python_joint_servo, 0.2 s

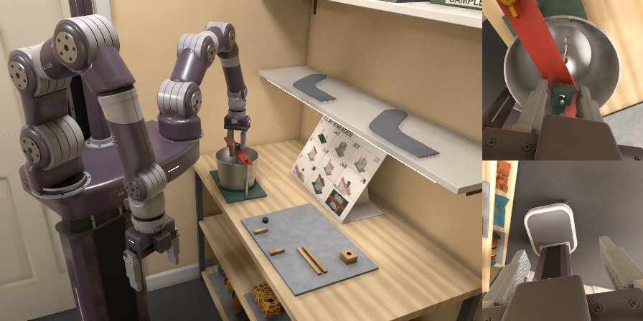R joints -10 4 49 112 0 15 9, 318 -144 259, 0 0 -100, 0 -100 0, 94. L joints 107 44 28 81 1 27 5, -64 597 186, 1 0 -100, 92 39 1, 40. Torso joints 866. Base. Camera 894 -563 882, -56 69 -45, 78 63 1
right.servo_j([-0.166, 0.066, 0.861, 1.953, 0.002, 0.262, 0.164])
right.gripper.move(0.094)
left.servo_j([1.870, 0.777, 0.490, 1.410, 0.015, 0.464, 0.086])
left.gripper.move(0.040)
torso.move(0.866)
base.move(0.000, 0.000, 0.000)

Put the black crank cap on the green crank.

right.servo_j([-0.165, 0.066, 0.862, 1.953, 0.003, 0.262, 0.163])
left.servo_j([1.867, 0.737, 0.487, 1.436, 0.014, 0.482, 0.089])
